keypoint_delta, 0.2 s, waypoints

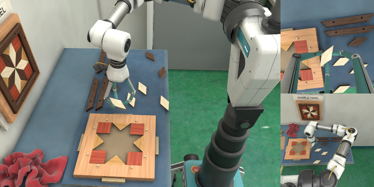R -107 734 705, -8 100 2, 64 4 76, 39, tips 0 -27 199, 22 13 199, -22 13 199. Base. Camera 799, -1 70 72, 100 2 0

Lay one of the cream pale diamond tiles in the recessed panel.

R488500429506500505479500489t500507498i493494498m507494498 B500500500
